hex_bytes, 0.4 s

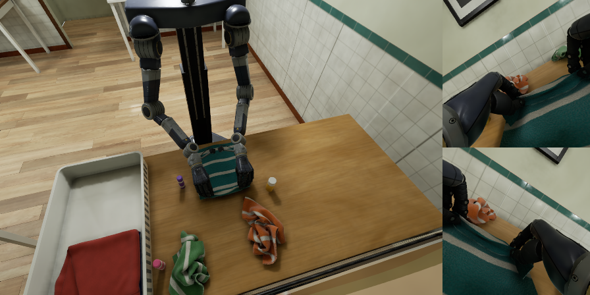R -60 896 389, 33 76 -56, 20 -64 -74, 2, tips 14 36 124, 21 51 126, 3 56 127, -13 48 122, -27 49 109. L 89 895 428, -1 76 -65, -20 64 74, 0, tips 23 -40 124, 22 -57 127, 7 -47 125, -13 -47 122, -28 -49 109. Base. Camera 1733, -1 80 59, 100 1 0

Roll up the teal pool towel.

8047FB7E7800800800FFF8008008008008008008008008008008008008008008008048057E7800800800FFF8008008008008008008008008008008008008008008007F7801800
